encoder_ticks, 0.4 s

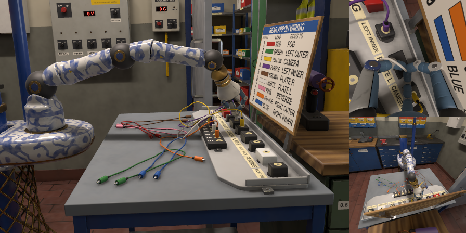R joints 8 66 -2 34 30 57 29, 816 -9 925, 46 33 -82, 65 -76 6, 2, tips 0 -14 132, 2 1 132, -10 5 131. Torso joints 493. Base. Camera 518 -1267 1203, 3 97 -22, 100 -4 -3
2135,2802,2028,2438,2388,2695,2375,2,0,-14,132,2,1,132,-10,5,131,493,0,0,2048

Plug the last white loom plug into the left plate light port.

2136,2797,2030,2447,2389,2689,2370,25,0,-20,133,17,10,132,-17,10,132,493,0,0,2048
